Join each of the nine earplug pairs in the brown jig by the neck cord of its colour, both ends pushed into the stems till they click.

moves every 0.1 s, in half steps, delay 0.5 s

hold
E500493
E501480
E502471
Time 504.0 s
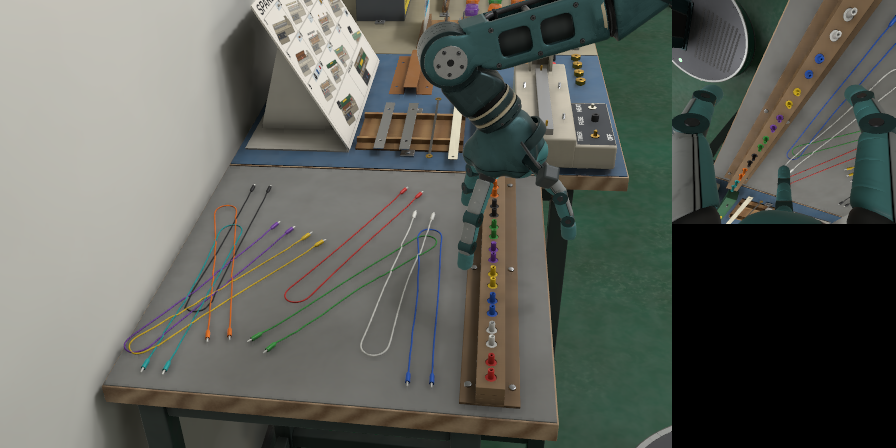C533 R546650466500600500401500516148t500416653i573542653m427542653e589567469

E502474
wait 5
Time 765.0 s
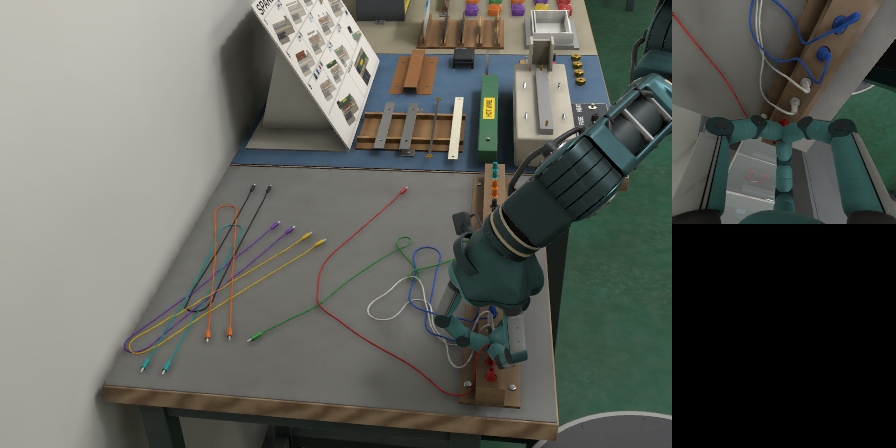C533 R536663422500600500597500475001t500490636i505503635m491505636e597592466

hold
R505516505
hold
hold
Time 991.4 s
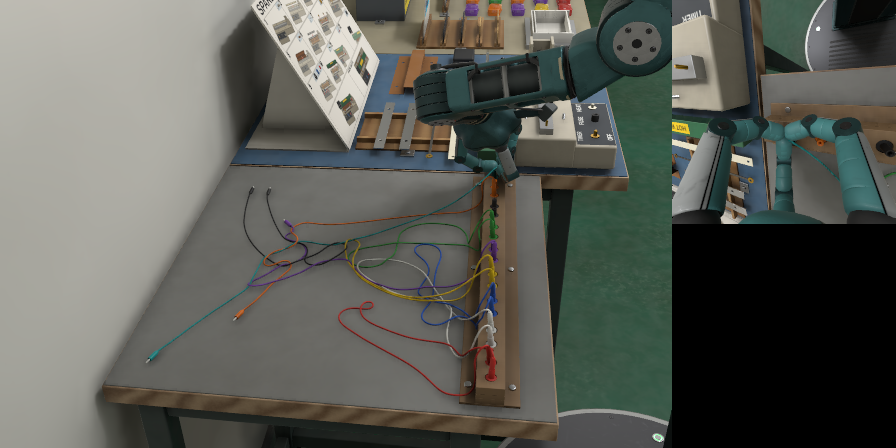C533 R558665530529591530436541435002t500492636i508505635m492505635e586593481

R490506487
R490506488
hold
R490506488
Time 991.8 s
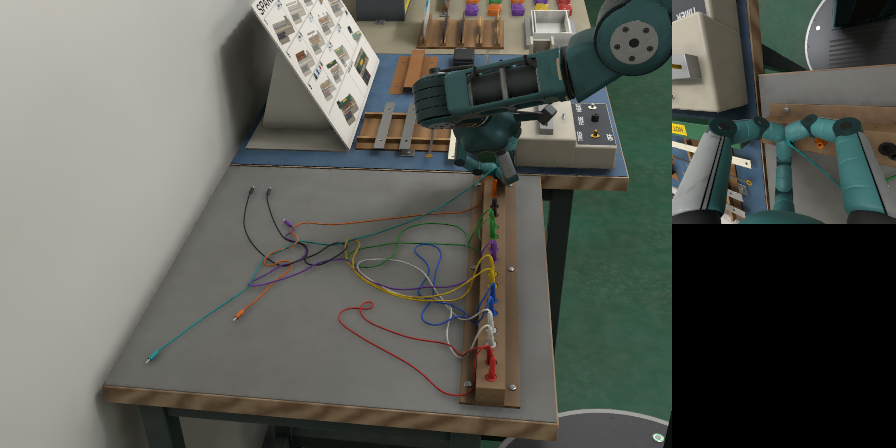C533 R557667530529591529436541435001t500493635i508505635m492505635e585593482

hold
Rt500506496i490495495m509495495
Rt500511492i485491489m515491489
Rt500514488i480489483m519489483
Rm519489482
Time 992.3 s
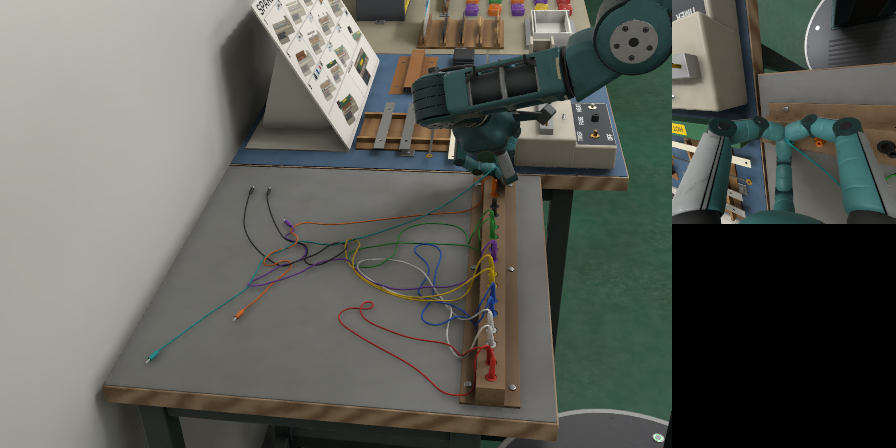C533 R557666530529591529435541436001t500493636i509505635m492505635e585593482

R490506489t500514488
R495502493
R497498496
R502490498
R502482500
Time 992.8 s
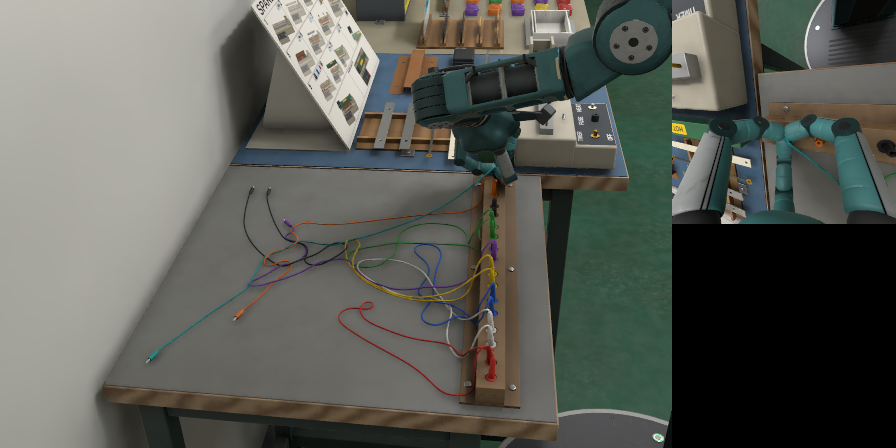C533 R557666530529591529436541436000t500493636i508505635m492504636e585593482

R504470501500500500500
R504464501495500505500
R502472500477500520500
R500486498459500537500
R498494498453498546500
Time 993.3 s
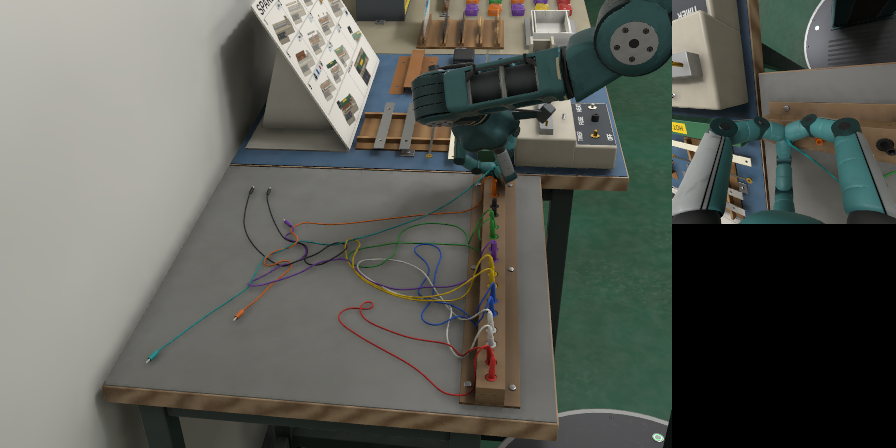C533 R557665530528591529436541435000t500493636i508505635m492505636e586593481

R495498497455498546500
R496500499464498538500
R498500500474498529500
R498500500486500514500
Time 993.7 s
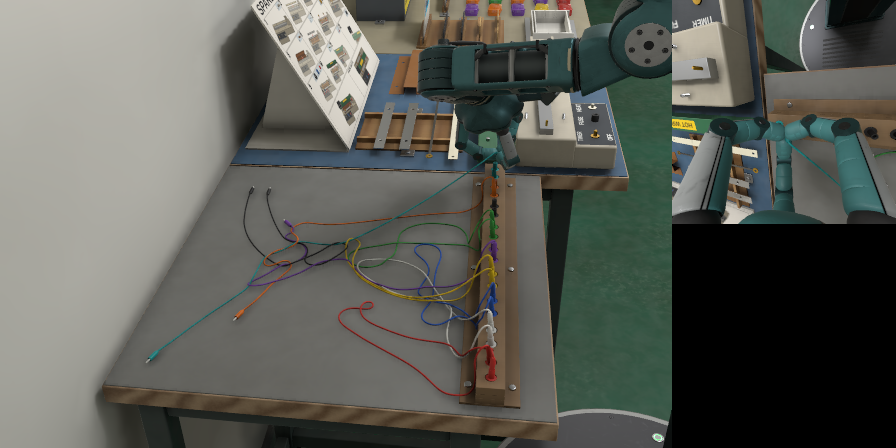C533 R557659530522595521433531432000t500493636i508505635m492505636e591593480

hold
R500500500500500500500
hold
hold
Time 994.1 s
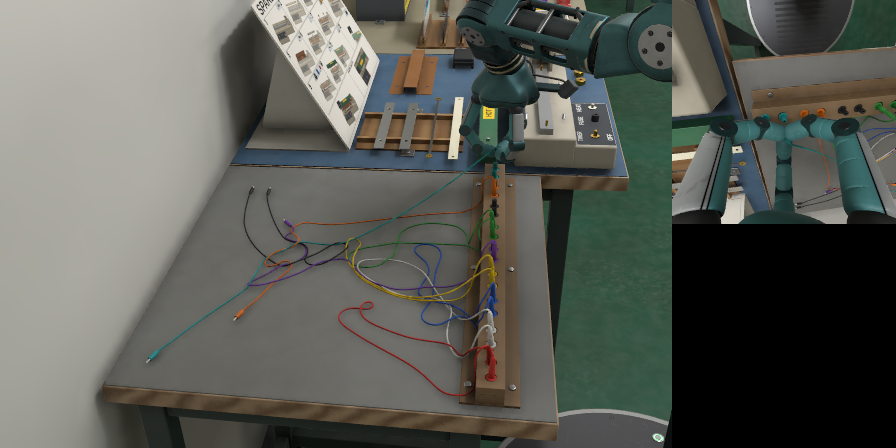C533 R556659528490599489432485429000t500493636i508505635m492505636e596593475

R500506498491500510500
R497512496483500517500
R498518498484500515500
R498522500
R500518500498500502500
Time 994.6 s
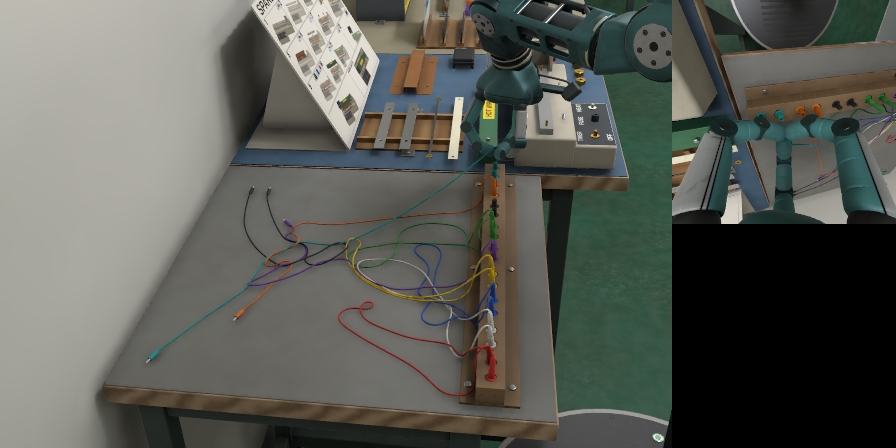C533 R555659528483597483433476430000t500493636i508505635m492505636e595593475

R500512500
R502508500
hold
R504506501
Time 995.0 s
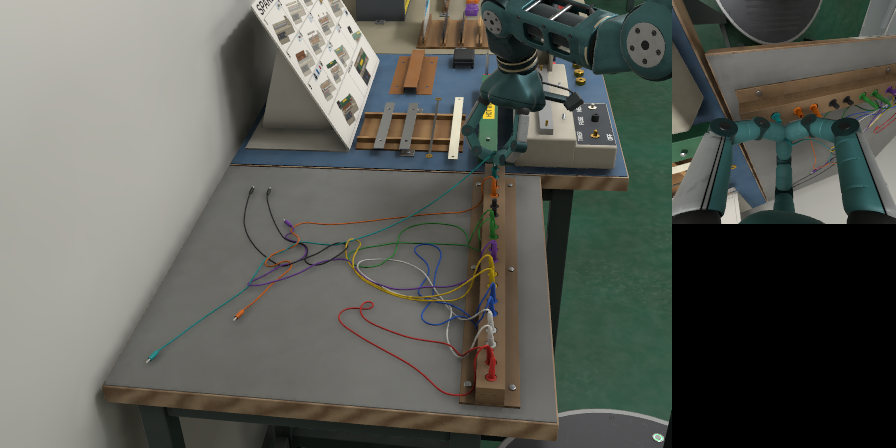C533 R555662527475593473436463433000t500493636i508505635m492505636e594593476

R504508501
R502508500
R501510496
R499512496
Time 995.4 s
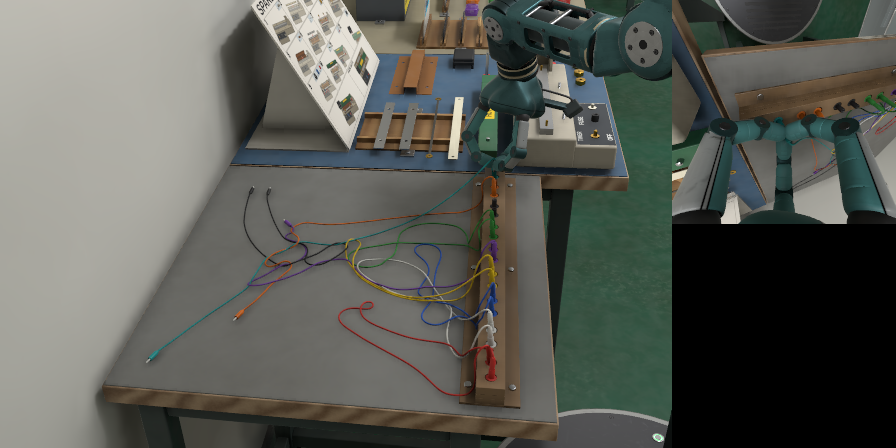C533 R555664528474593473436462433000t500494636i508505635m492505636e594593476

R499512496
R501512496
R501514496
R501516496
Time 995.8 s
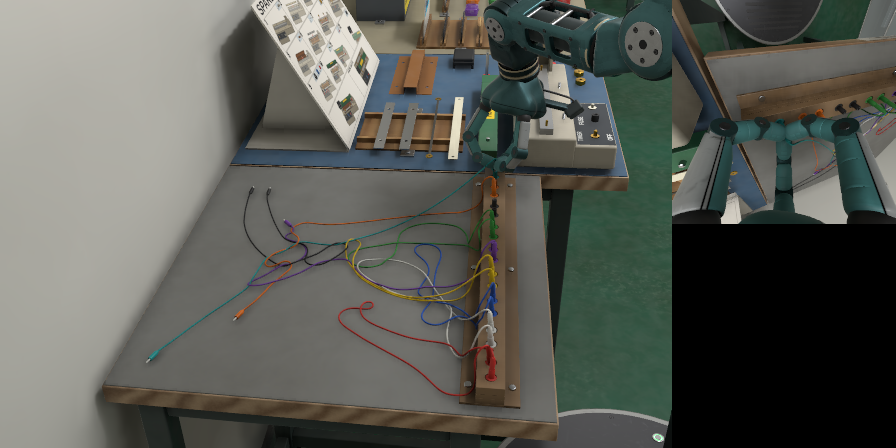C533 R555664528474593473436463433000t500494636i508505635m492505636e594593476

R503516495
hold
R503516495
hold
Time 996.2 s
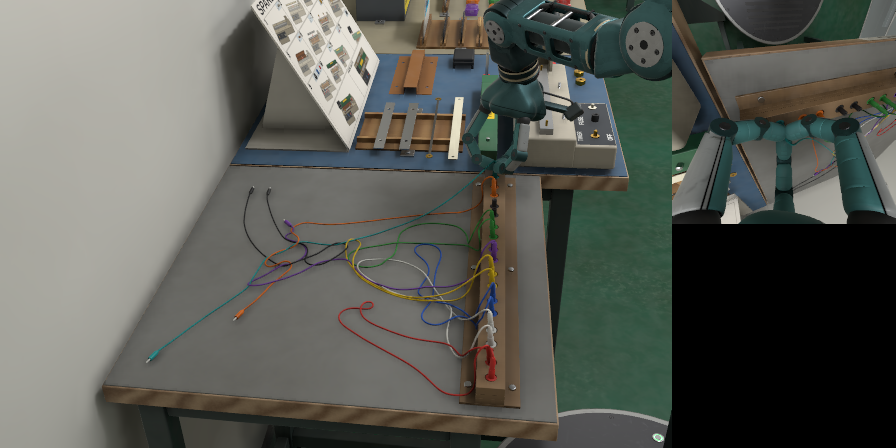C533 R555665528474593474436463432000t500494635i508505635m492505636e594593476

hold
hold
hold
hold
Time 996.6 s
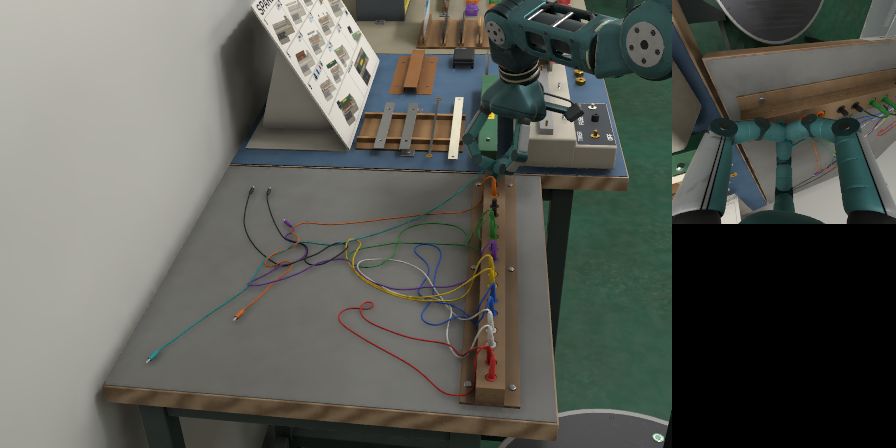C533 R555665528473593474436463432000t500494635i508505635m492505635e594593476

R501510496t500507495i489493492m511493492
R502504498t500500501i499500500m501500500
R500502498t500499500i501500500m499500500
R500502498501500496500t500498500
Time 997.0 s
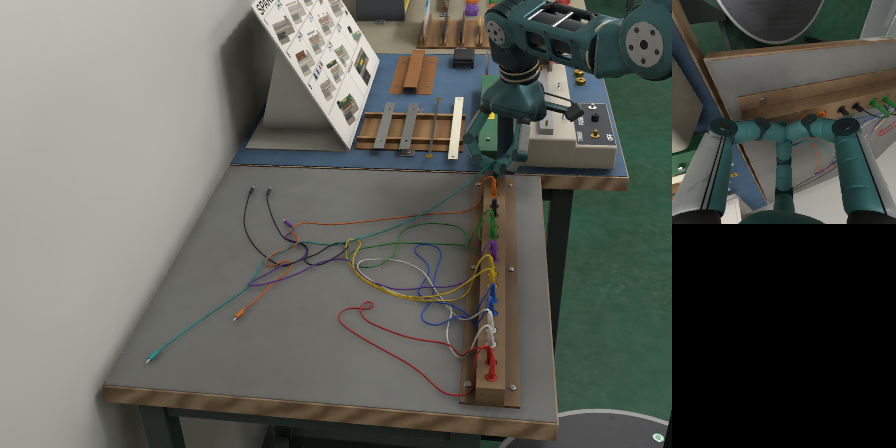C533 R555665528473593474436463432000t500494635i508505635m492505635e594593476

R499498496514500484500t500497500i501501500m499501500
R499494496528500471500t500496500i502501500m498501500
R497492496535500466500t500496500i503502500m497502500
R496492499535500468500t500502501i501501500m499500500
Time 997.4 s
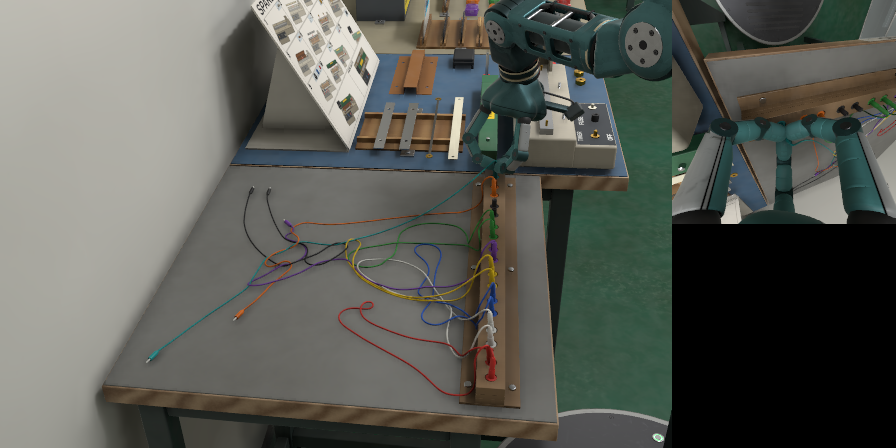C533 R555665528474593474436463433001t500494635i509505635m491505636e594593476

R498496500521500480500i501500501m499500501
R498500500507500495500t500504501i501500501
R500500500t500499500
Rt500503498i495497497m506497497
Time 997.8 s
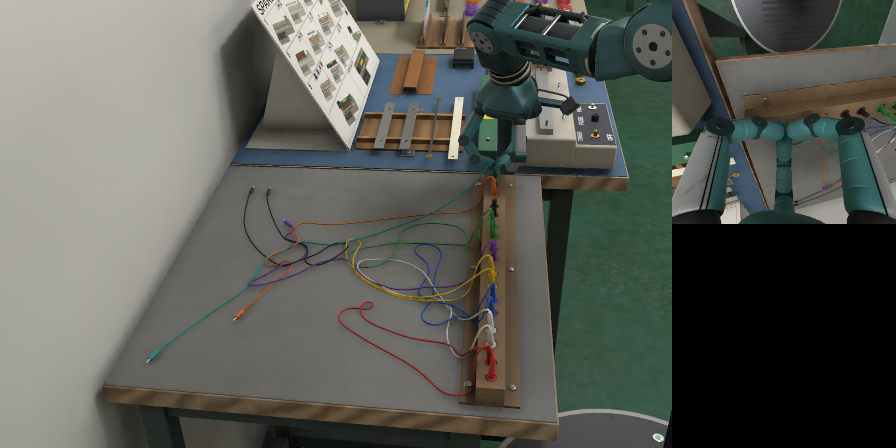C533 R555664528488598487432482429007t500490635i511506636m489506636e595593476

Rt500502500i498499500m502499500
Rt500503501i496498501m504498501
Rt500501499i497498498m503498498
Rt500506494i490494492m510494491
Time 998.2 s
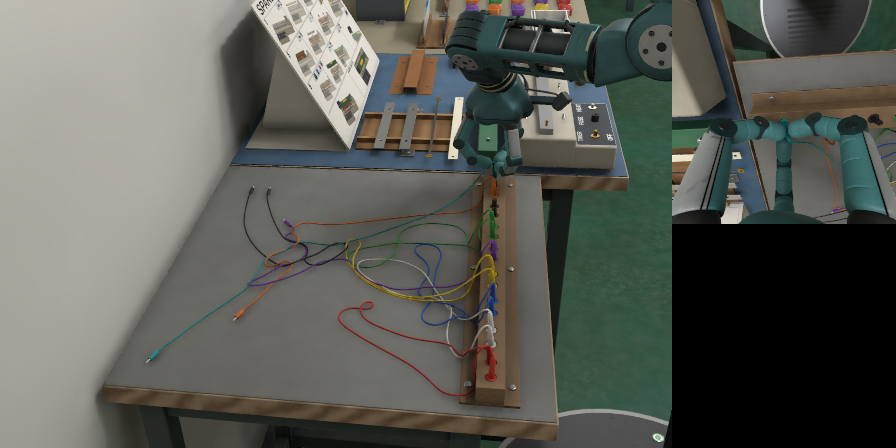C533 R555663528500600500431500428008t500493636i512507636m488507637e595593477

Rt500511489i485491485m516491484
R500502500t500513490i483490485m518490484
R500504500
R502508498
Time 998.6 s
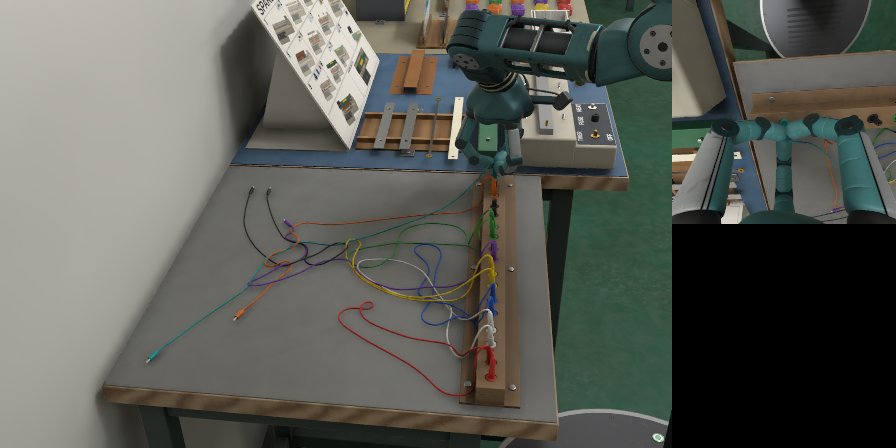C533 R555663528500600500431500428002t500495637i510506637m490506637e596593477

R502512498
R504514497
hold
R503514495
hold
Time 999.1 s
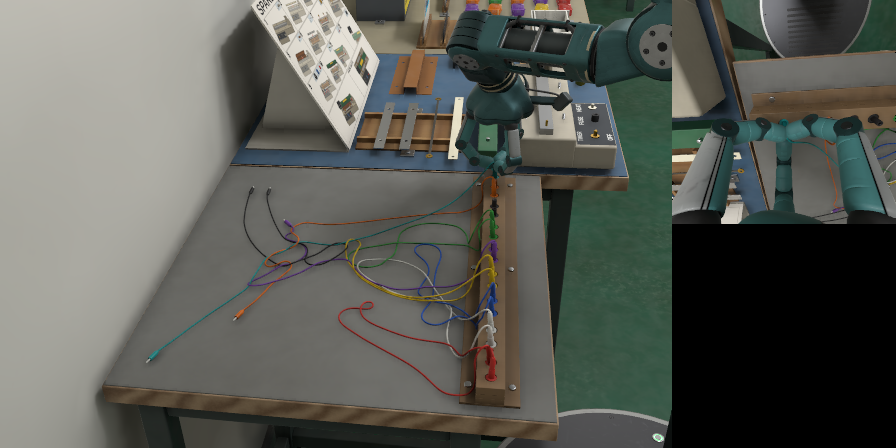C533 R555663528500600500431500428001t500495635i509505635m491505636e595593477

hold
R504510497t500510492i485491488m516491487
R502506498t500501497i493496494m507496494
R502504498t500489500i504502499m496502499
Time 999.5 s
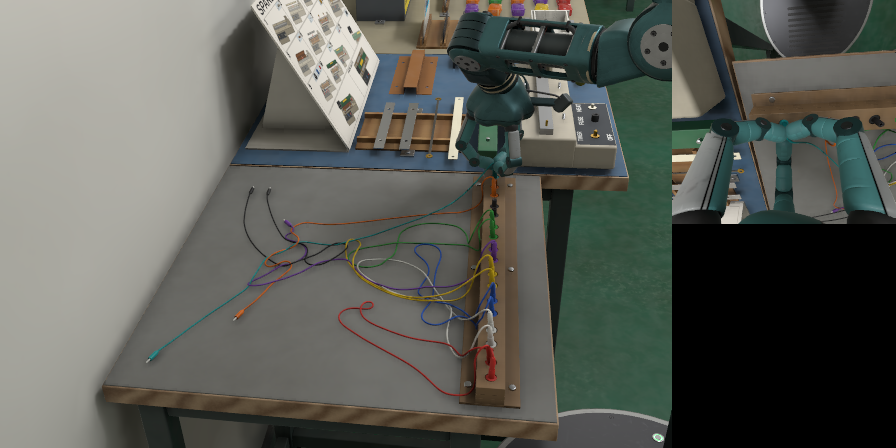C533 R555664528499600501431500428001t500495635i509505635m491505636e596593477

R502502500t500485502i508504501m492505501
R500498500t500487503i509505503m491505502
R500492500
R502474502t500499500i502501501m498501501
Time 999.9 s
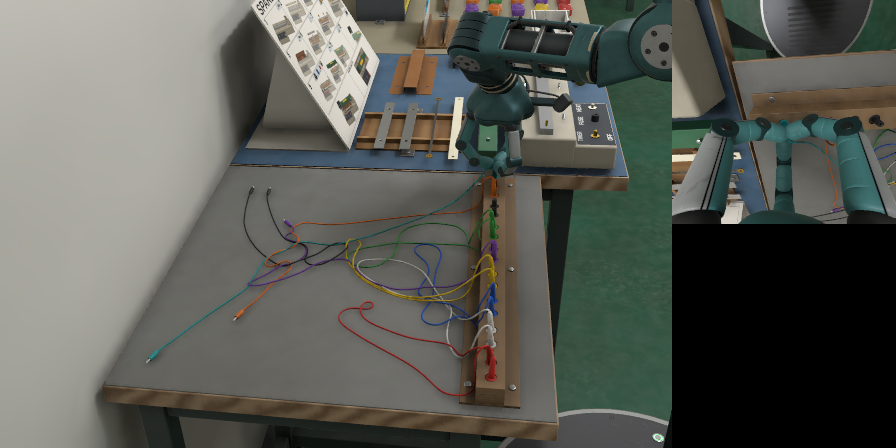C533 R555664528499600501431500428001t500495635i509505635m491505636e596593476

R499454506500502502500
R477448518504514513500
R448456527508530525500t500504500i497498500m503498500
R415472528508542539500t500502499i497498498m503498498
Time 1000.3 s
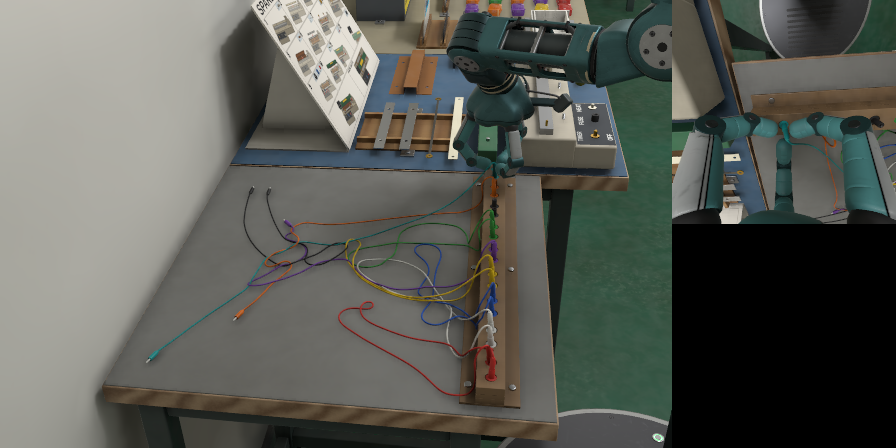C533 R555664528500600500431500428020t500481636i515509636m485509636e596593477

R390488522508550549500t500506496i492495494m508495494
R380492520505558552500t500500499i499499499m501499499
R377490518499562553500t500504498i494497497m506496497
R379484518493570556500t500499502i501501503m498501503
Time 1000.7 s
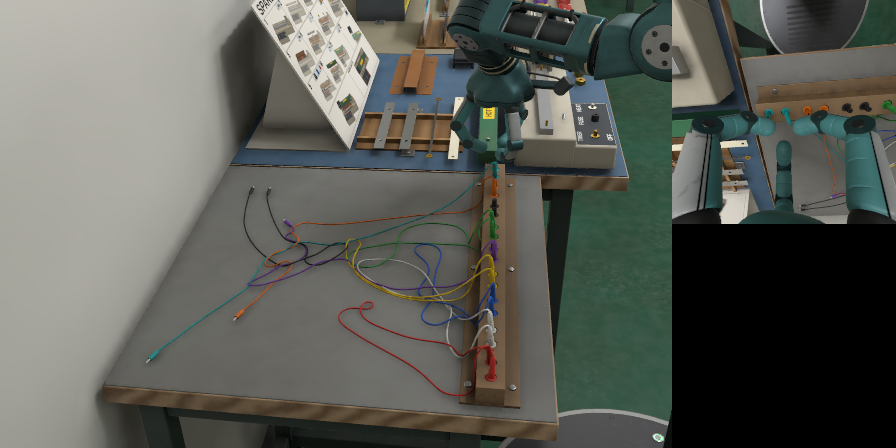C533 R555657529498600501430499429024t500480636i518510637m483510637e596593476

R381478516489578557500t500502500i497499499m503498499
R389476512480584552500t500506497i492495495m508495495
R397476505472586549500t500499502i502501502m498501502
R410478495462590543500t500497503
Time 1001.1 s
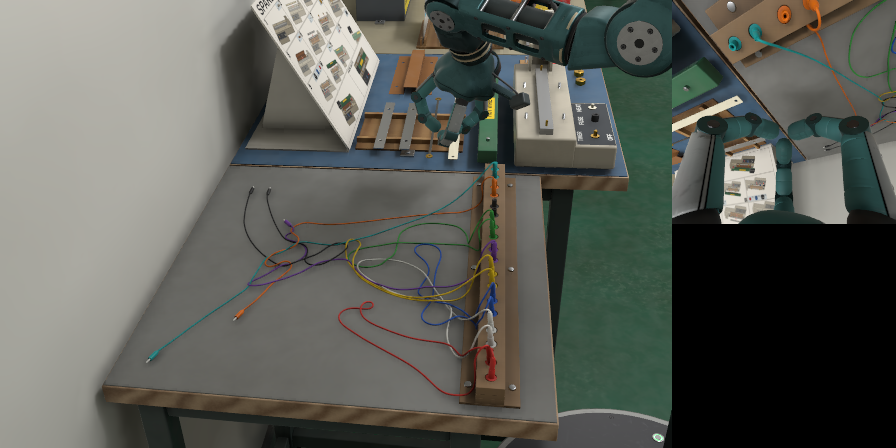C533 R531651535465593515412474460012t500485634i512507633m488507633e589593481

R422482484455590536500
R434486470450590529500
R444488457447588521500
R451488439441586512500
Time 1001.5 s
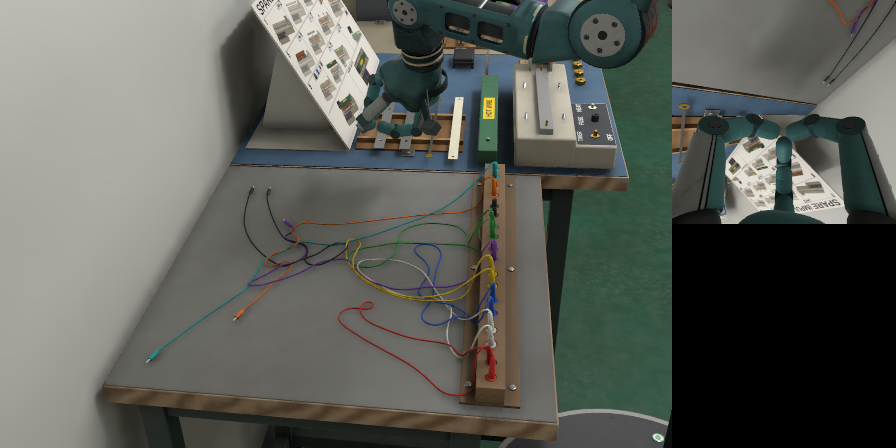C533 R504647539445576535423438514005t500488634i509505633m492505633e579592487

R459490426436582505500
R465496421440576496500
R471504426448568490500
R484520450466544493500
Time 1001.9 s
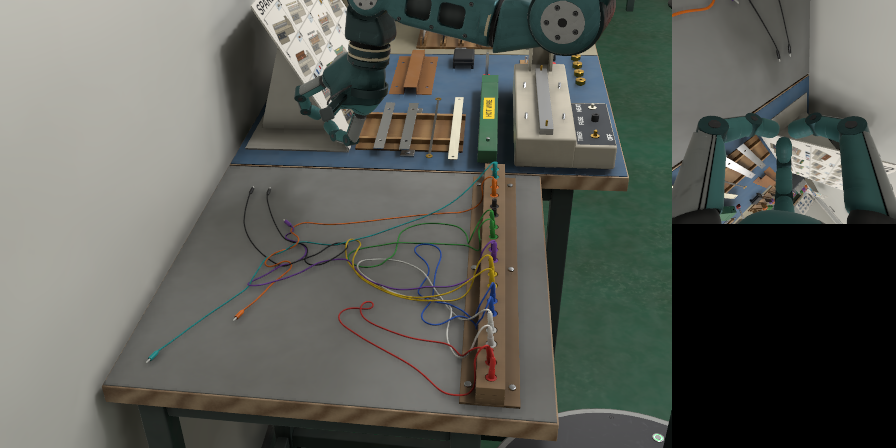C533 R487643536454575548472437572013t500485637i513507636m487507636e568589492

R494532479486520498500
R499524494
R500508500498502500500
hold
